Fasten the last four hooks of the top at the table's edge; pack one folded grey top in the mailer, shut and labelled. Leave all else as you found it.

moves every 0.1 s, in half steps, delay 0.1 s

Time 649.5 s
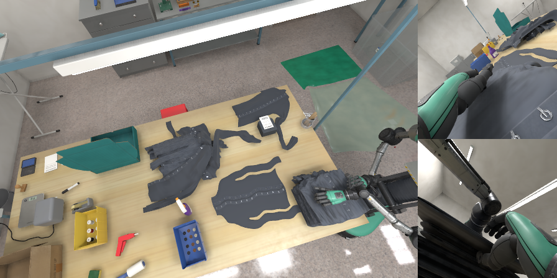C564 R688818309406517470484401495042t515518624i521575625m504576626r488576621l472578609e782816393 L647825298458591495590542510000t564405579i523419605m505416611r487421606l468432591e748799241

Rt500502500 L494470499
R500494500 L491460498
L495462497
R498496499 L504464483
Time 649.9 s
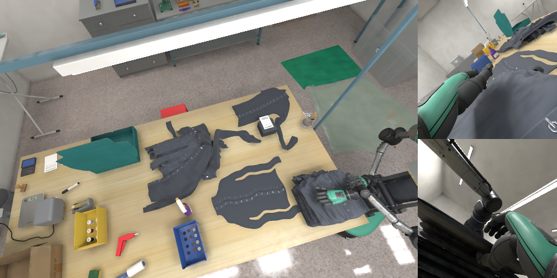C564 R688818309406517470484401495044t515517624i521575625m504576626r488576621l472578609e782816393 L646821298458591495590542510000t564405579i523420605m505416611r487421606l468432591e747798241

R493498498 L512466466
R486498495t499504500 L519468450
R482498492 L522468445e514494449
R480498493t500505500 L521464443e514490449
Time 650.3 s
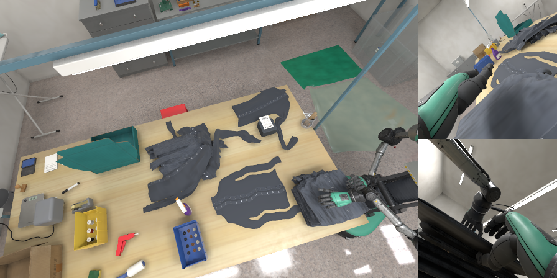C564 R687818308406517470484401495044t515517624i521575625m504576626r488576621l472578609e781817393 L647815294458591495590542510000t564405579i523420605m505416611r487421606l468432591e748797236

R478498493t500505500 L522464445e515490451
R478500493 L522464447e518490455
R477500491 L522464445
R479498491 L522462445
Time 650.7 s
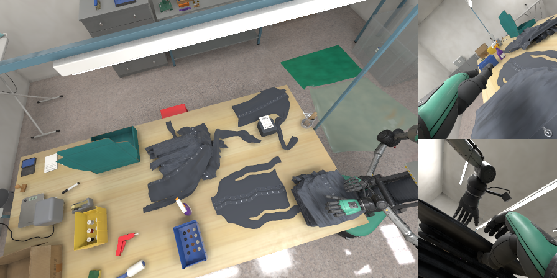C564 R683818307406517470484401495040t514520624i521575625m504576626r488576621l472578609e779817391 L652807281458591495590542510000t564405579i523420605m505416611r487421606l468432591e751795226

R480500493t501501500 L520464446
R482500494 L519468450
R486500495t501500500 L516472457
R503498495t501499500 L510482475
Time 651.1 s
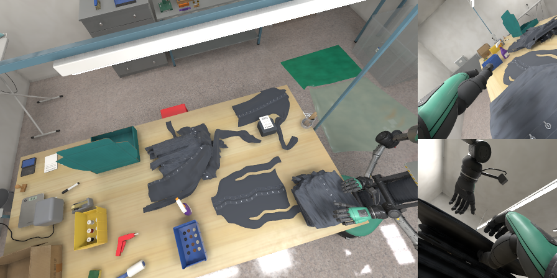C564 R679817305406517470484401495040t515521625i521575625m504576626r488576621l472578609e776818388 L656800271458591495590542510000t564405579i523420605m505416611r487421606l468432591e756793217

R516496496e514502499 L504492491
R516496496t501498500e514502499
Re508502498
R502498500
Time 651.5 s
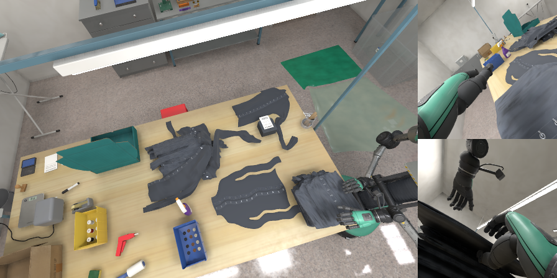C564 R680817305406517471484401495041t515519625i521575625m504576626r488576621l472578609e777818388 L657798267458591495590542510000t564405579i523420605m505416611r487421606l468432591e757792215

L500500500
hold
R504500499i500496501m500495500r500495500l500495500
R512498497t500501500
R514498497i500495500m500494500r500495500l500495500
Ri500493500m500494500r500496500l500495500
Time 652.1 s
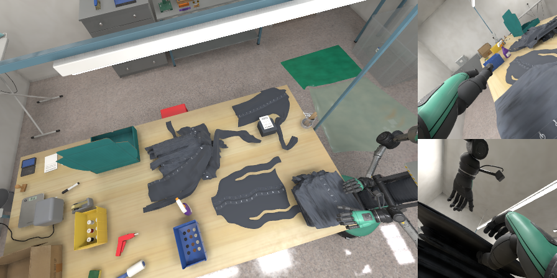C564 R681817304406517470484401495039t515518625i521573626m504572626r488572621l472574609e778818388 L657798267458591495590542510000t564405579i523420605m505416611r487421606l468432591e757792215

Ri500493500m500494500r500496500l500495500
Ri500494500m500494500r500496500l500495500
Ri500493500m500494500r500496500l500495500
Ri500493500m500494500r500496500l500495500
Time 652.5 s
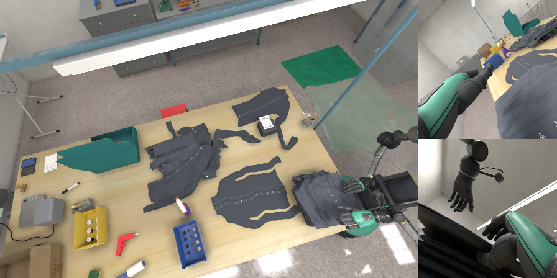C564 R682817304406517470484401495032t515518625i521565626m504565626r488567621l472568609e779818388 L657798267458591495590542510000t564405579i523420605m505416611r487421606l468432591e757792215

Ri500493500m500494500r500496500l500495500
Ri500493500m500494500r500496500l500495500
Ri500493500m500494500r500496500l500495500
Ri500493500m500494500r500496500l500495500
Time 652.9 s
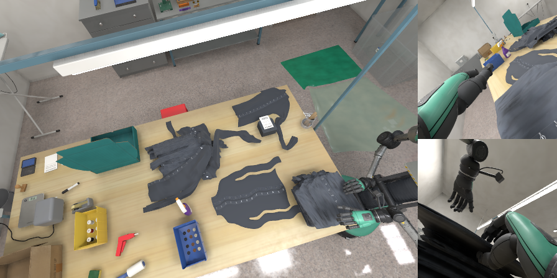C564 R682817304406517470484401495024t515519625i521557626m504557626r488562621l472562609e778818388 L657798267458591495590542510000t564405579i523420605m505416611r487421606l468432591e757792215

Rt500505500i500497499m500499500r500494500l500493500
Rt500513498i500495497m500499498r500490500l500492500
Rt502525494i499491495m500497497r500490500
Rt503535487i499487492m500492495
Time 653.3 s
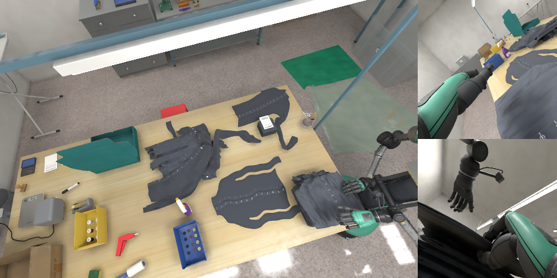C564 R682817304406517470484401495014t515522625i521548625m504553625r488555622l472554609e778818388 L657798267458591495590542510000t564405579i523420605m505416611r487421606l468432591e757792215

Rt504538484i498483489m500492496
Rt504538484i499479488m500492497r501493497l500499500
Ri498474487m501489496r501492496l500498500
hold
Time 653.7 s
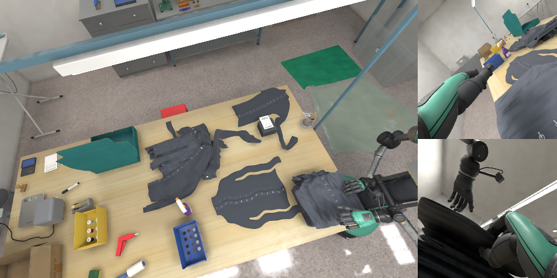C564 R682817304406517471484401495007t515529623i521551625m504551623r487551622l472551609e778818388 L657798267458591495590542510000t564405579i523420605m505416611r487421606l468432591e757792215

Ri497473486
hold
hold
R500474500501500498500 L509492485
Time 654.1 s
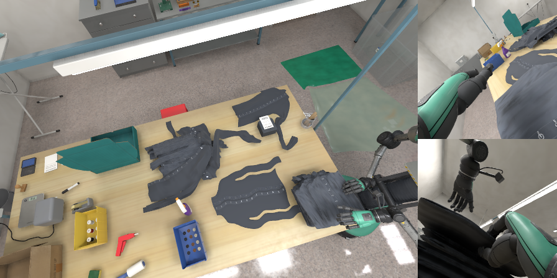C564 R682817304406517470484401495007t516527624i521549625m505549624r487548621l473549609e779818388 L657798267458591495590542510000t564405579i523420605m505416611r487421606l468432591e757792215

R496446501502498493500 L515486470
R492420500503498489500 L523478451e527482458
R489410498505498486500 L527476444
R485410497506496484500 L529474441
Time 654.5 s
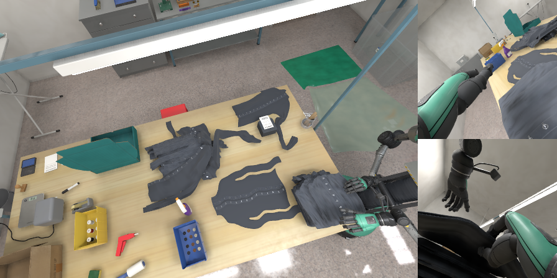C564 R681808304407522470479402494007t516527624i521549625m505549624r487548621l473549609e781818388 L660795262458591495590542510000t564405579i523420605m505416611r487421606l468432591e760791210

R481418496506496484500 L528476446
R477422499504496485500e506512449 L525476451500500502500
R477426497505496486500e451502493 L524478453499502504500
R474430496506496484500e405490531 L522480455499502504500
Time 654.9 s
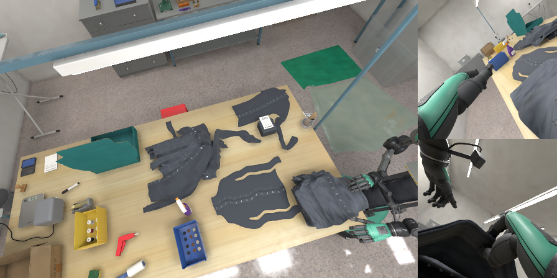C564 R678794303411532469470405490007t516527624i521549625m505549624r487548621l473549609e786821378 L664791252458591495590542510000t564405579i523420605m505416611r487421606l468432591e767787202

R466434496508496482500e381478537 L524476453498504509500
R457428500507496480500e373466529 L526472446500506516500
R450426504507496480500e375456520 L529470443499508523500
R447426509507498480500 L528470446500510525500
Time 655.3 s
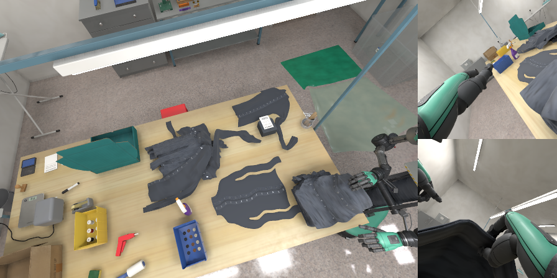C564 R670779303416545468458411484007t516527624i521549625m505549624r487548621l473549609e765817384 L669786242451587496587549507000t564405579i523420605m505416611r487421606l468432591e778782194

R441430512508500482500 L527470450498510527500
R438432515508502482500 L525472451498510527500
R442438514506502484500t501538484m500490494r501495498 L523476459499508523500e570426473
R451446512505500486500 L519480467498508519500e551426481
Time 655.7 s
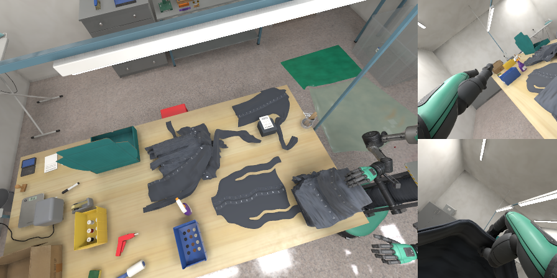C564 R660767305422555470448417480007t516527624i521549625m505549624r487548621l473549609e743807385 L674780232438578499578562502000t564405579i523420605m505416611r487421606l468432591e795771186

R469464510 L512488481499506513500e529450491
R489484505501500498500
hold
hold
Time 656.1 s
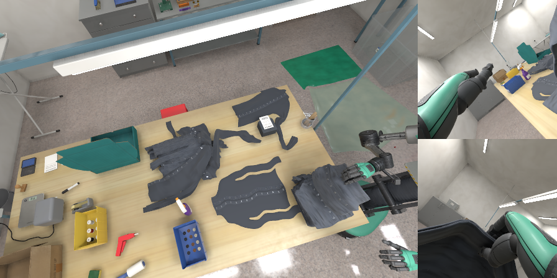C564 R652758307427562472442422478007t516527624i521549625m502548624r487547621l473549609e734800384 L676777227429571502571571498000t564405579i523420605m505416611r487421606l468432591e802760183

R500498500
B499500500
B494498501
B487495503
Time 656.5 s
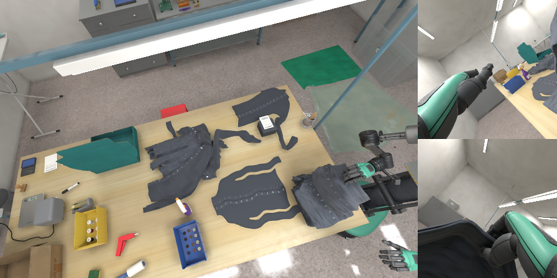C564 R652758307427562473442422478007t516527624i521549625m502548624r487547621l473549609e734800384 L676777227429571502571571498000t564405579i523420605m505416611r487421606l468432591e802760183

B478491504
B470488506
B462484507
Rt500538484m503490494 B456482509
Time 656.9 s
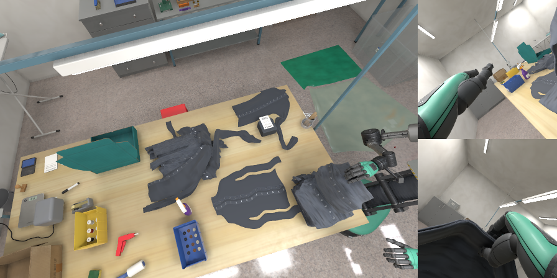C564 R658758309427563472442422477007t516527624i521549625m502548624r487547621l473549609e741800387 L684777229430571501571570499000t564405579i523420605m505416611r487421606l468432591e810760187

B450479510
B444477511
B439475512
B435474512
